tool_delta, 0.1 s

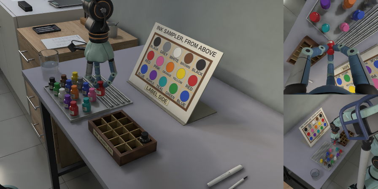R -117 479 883, 0 100 0, 65 0 76, 15, tips 0 -16 146, 13 7 146, -15 8 146. Base. Camera 1343, 2 51 86, 100 -4 0

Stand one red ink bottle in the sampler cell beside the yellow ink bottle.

R456484492500500500485t500508497i489493494m510494495
